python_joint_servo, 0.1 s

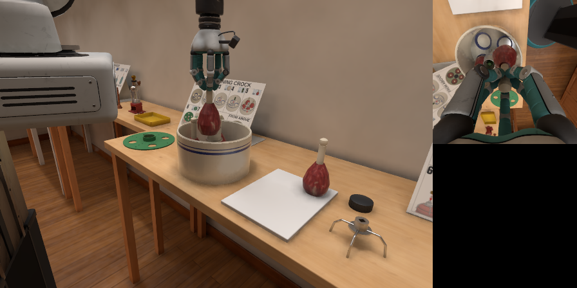R joints -35 16 121 0 43 -110, 419 254 1163, 0 -1 -100, -82 57 0, 13, tips 0 -14 146, 13 -4 146, 8 12 145, -8 12 145, -14 -4 145. Torso joints 891. Base. Camera 170 -446 1269, 34 87 -36, 93 -36 2
arm.servo_j([-0.617, 0.281, 2.117, -0.007, 0.743, -1.917])
arm.gripper.move(0.013)
arm.move_thumb(0.000, -0.014, 0.146)
arm.move_index(0.013, -0.004, 0.146)
arm.move_middle(0.008, 0.012, 0.145)
arm.move_ring(-0.008, 0.012, 0.145)
arm.move_little(-0.014, -0.004, 0.145)
torso.move(0.891)
base.move(0.000, 0.000, 0.000)

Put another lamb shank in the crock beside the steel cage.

arm.servo_j([-0.617, 0.310, 2.121, -0.007, 0.711, -1.916])
arm.gripper.move(0.000)
arm.move_thumb(0.000, -0.001, 0.138)
arm.move_index(-0.004, 0.001, 0.135)
arm.move_middle(-0.001, -0.001, 0.136)
arm.move_ring(0.002, -0.002, 0.135)
arm.move_little(0.002, 0.002, 0.136)
